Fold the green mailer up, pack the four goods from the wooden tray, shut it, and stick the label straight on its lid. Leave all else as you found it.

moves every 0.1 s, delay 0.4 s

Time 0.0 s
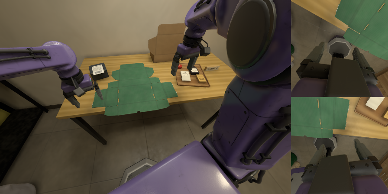C549 R549572356500600500590500544094e536502274 L437589320500600500590500544094e423510241 E474550

hold
B501500495
B505500481
R501500500 B511500462
L501500502 B515499445
R502502502 L502501503 B518499435
R502501500 B518499432
B517499438
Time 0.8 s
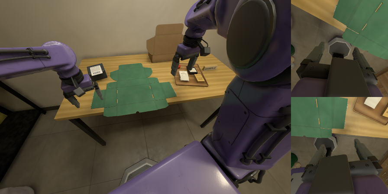C549 R549572356500600500590500544094e536502275 L437589320500600501590500544094e423510242 E474550

B514499448
B510500465
R499499500 L499500499 B505500484
R498499500 L498499498
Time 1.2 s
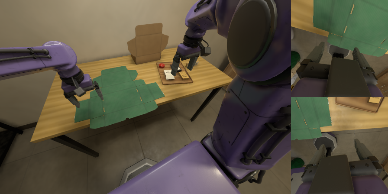C549 R549572356500600500590500544094e535502274 L438589320500600500590500544094e423510238 E474550

hold
hold
L500500500
hold
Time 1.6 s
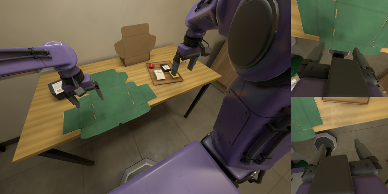C549 R549572355500600500590500544094e536502273 L438590320500600500590500544094e423510241 E474550

hold
hold
hold
R500505500e500505500 L500505500e500505500
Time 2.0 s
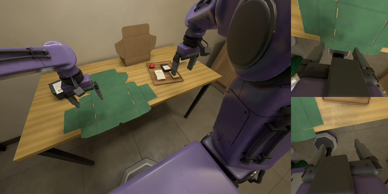C549 R549572356500600500590500544094e536502274 L437589320500600500590500544094e423510241 E474550

R500513500e500513500 L500513500e500513500
R500523500e500522500 L500523500e500522501
R500531500e500527501 L500531500e500528501
R500535500e500530501 L500535500e500530501
R500534500e500530501 L500534500e500530501
R500527500e500529500 L500527500e500529499
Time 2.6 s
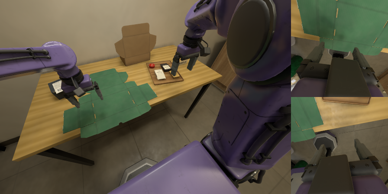C549 R549572356500600500590500544094e536501274 L437590320500600500590500544094e423509241 E474550

R500517500e500524499 L500517500e500523498
hold
hold
hold
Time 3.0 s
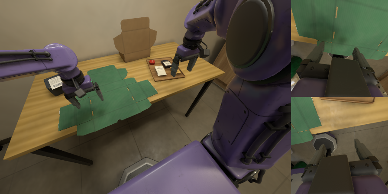C549 R549574356500600500590500544094e536501274 L437591320500600500590500544094e423509241 E474550

hold
L500501500 E501500
E514496
E541488
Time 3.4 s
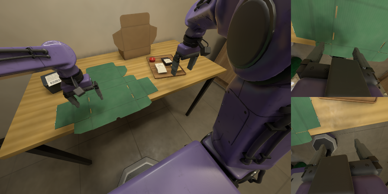C549 R549572356500600500590500544094e536502274 L437589320500600500590500544094e423510241 E474550

E572480
E591474
E587476
E562483
hold
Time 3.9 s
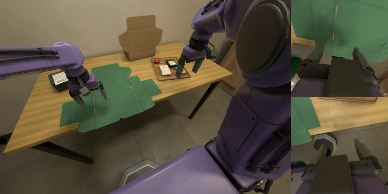C548 R559572351500600500593500537094e539502271 L445590325500600500593500537094e424510247 E478549

hold
hold
hold
hold
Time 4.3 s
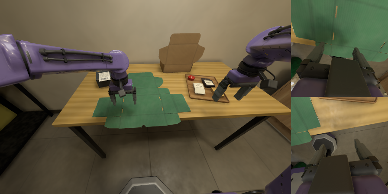C543 R595574326500600500600500505094e550504256 L478592337500600500600500505094e434512270 E497544

hold
R500500500500500500460 L502500494503512505460
R500500500500500500460 L505500488507524509460
R500500500500500500460 L508501482510535513460
R500500499500500500460 L509500480511539515489
R500500499500500500460 L510500480511540515500e504490482
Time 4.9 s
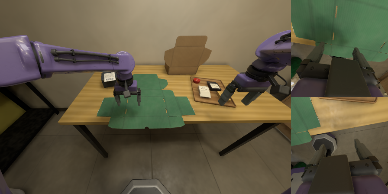C542 R597574323500600500600500502094e551504254 L481592338500600500600500502094e435512272 E499543

R500500500500500500484 L510500480511540516500e500492484
L511500480511540516500e492496491
L511500480511541516500e485500498
L512500481511541515500e480504503
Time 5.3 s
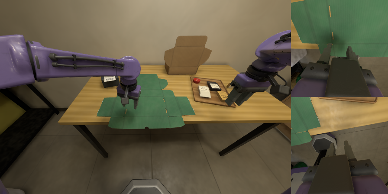C542 R597574323500600500600500502002e551504254 L484592333489599512594514469050e437509267 E499543

L512500481511541515500e477507508
L513499481511540515500e481506506
L514499481511540515500e485504503
L514499482511538514500e490501499
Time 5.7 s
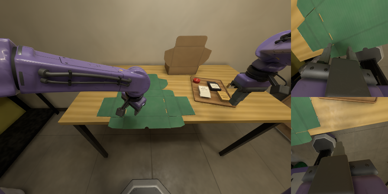C542 R598574323500600500600500502000e551504254 L486592327482594528573532439050e435508264 E499543

L513499483510535513500e489503502
L509500488507524509500e491504503
L505500493504514505500
hold
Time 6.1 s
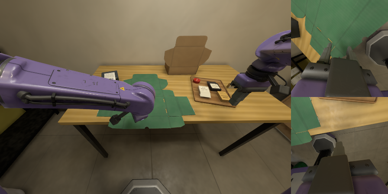C542 R598574323500600500600500502000e551504254 L490592321483587546535549420050e429509266 E499543

hold
hold
hold
R499500500
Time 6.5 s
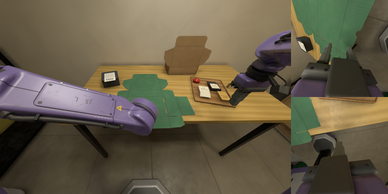C542 R598574323500600500600500502000e551504254 L494592317489581558504559419050e426510266 E499543

R496503503500499500500
R491507508499496500500e502500504
R483514515498493499500e504501508
R474520523498490499500e506502512
R463527530498486499500e507504516
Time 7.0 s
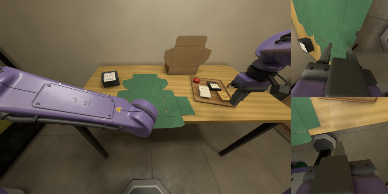C542 R597574323500600500600500502000e551504254 L494592317490581558502559419050e426510266 E499543

R451533535498483500500e508506520
R438539538498479502500e510507524
R424542539500477504500e511509526
R410543538501475506500e512510528
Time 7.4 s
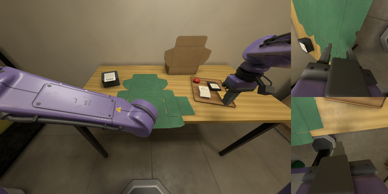C542 R591580329501600498599499511000e552505257 L494592317490581558502559419050e426510266 E499543

R396541534503473509500e513512529
R383536528504471512500e514514530
R375530520505468515500e516517532
R372521510505465517500e517521534
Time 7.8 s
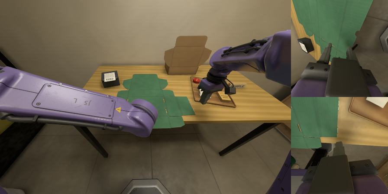C542 R574590339500600496595501530000e555507263 L494592317490581558502559419050e426510266 E499543

R376512502505461518500e519526537
R387502497505458519500e521531540
R403494497505457518500e523536542
R421486501507459518500e524541542
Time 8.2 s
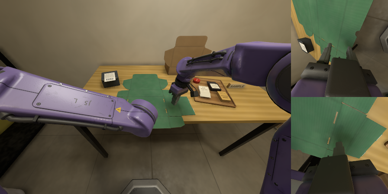C542 R539602347490599498581510558000e558511273 L494592317490581558502559419050e426510266 E499543

R441481508509462517500e525544539
R459477517511468516500e524545534
R475476525512474515500e523545530
R489477530512481513500e522543525
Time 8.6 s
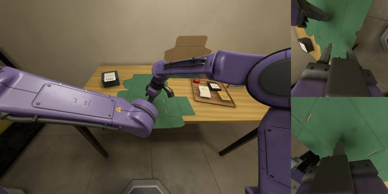C542 R505603347474596493546518587000e564519284 L494592317490581558502559419050e426511266 E499543

R500480533511486512500e520539520
R508484533510491510500e517534515
R512488530508494508500e514529511
R512492525506497506500e511523508
